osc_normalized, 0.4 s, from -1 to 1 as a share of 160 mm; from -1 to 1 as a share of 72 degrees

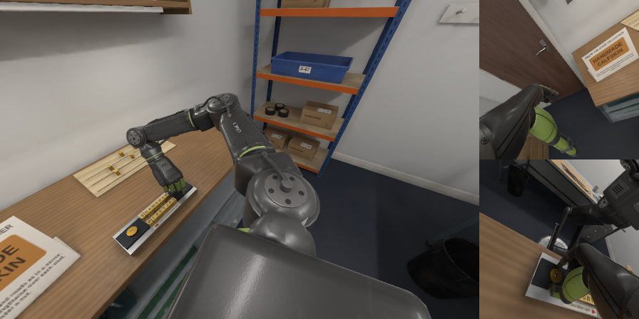R 400 -356 48, 2 0 -100, -94 35 -2, 21, tips 15 21 124, 15 72 126, 6 43 74, -10 40 66, -21 40 59. L 350 352 345, 0 0 -100, -100 0 0, 96, tips 15 12 123, 21 -106 124, 4 -106 125, -13 -107 122, -28 -104 102. Base. Head -70 42. Camera 50 -78 541, 25 -70 -67, -94 -34 0

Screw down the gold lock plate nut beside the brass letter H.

[-0.004, 0.002, -0.002, 0.001, 0.003, 0.478, 0.56, 0.000, 0.000, 0.000, 0.000, 0.000, 0.000, 0.000, 0.000, 0.000, 0.000, 0.000, 0.000, 0.000, 0.000, 0.000, -0.002, 0.007, -0.002, 0.000, 0.000, 0.000, -1.00, 0.000, 0.000, 0.000, 0.000, 0.000, 0.000, 0.000, 0.000, 0.000, 0.000, 0.000, 0.000, 0.000, 0.000, 0.000, 0.000, 0.000, 0.000, 0.000, 0.000]
